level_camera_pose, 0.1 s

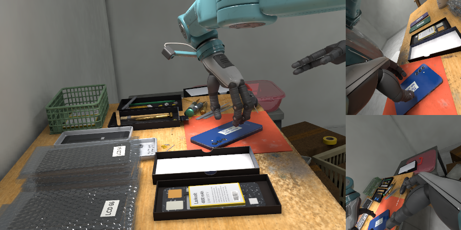R 315 209 916, -91 24 -33, -25 30 92, 96, tips 15 -12 123, 21 106 124, 4 106 125. L 97 283 792, 0 100 -2, -60 2 80, 45, tips 15 -17 124, 21 -77 126, 4 -77 125. Camera 330, -3 32 95, 100 8 0
R579552479409524467475530592096t500500500i500500500m500500500 L524571448500600498440502580045t500500500i500500500m500500500

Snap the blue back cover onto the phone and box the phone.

L524573448500600498440502580040t500494499i500504500
